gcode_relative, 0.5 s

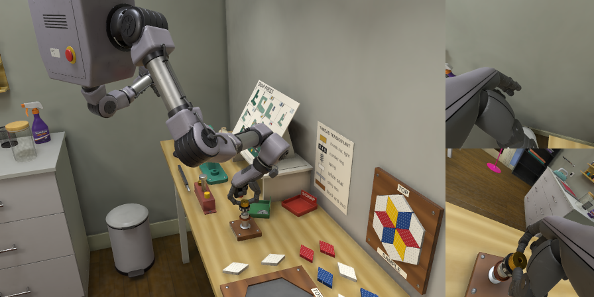R 226 -399 107, 0 0 -100, -58 82 0, 12, tips 15 26 109, 22 62 110, 5 45 62, -12 43 56, -28 40 51. L 546 418 300, 38 6 -92, 2 -100 -5, 96, tips 15 12 123, 26 -105 124, 5 -106 125, -16 -106 122, -40 -102 103. Camera -637 -1060 779, 70 60 -40, 64 -77 -4

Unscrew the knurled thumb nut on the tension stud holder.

T1 G91 G1 X1.3 Y-0.8 Z-0.1 A-0.2 B-0.1 C-22.0 S16.1
T1 M100 (thumb) -1.6 -9.8 2.4
T1 M100 (index) 0.6 10.6 3.9
T1 M100 (ring) 0.0 -1.5 0.0
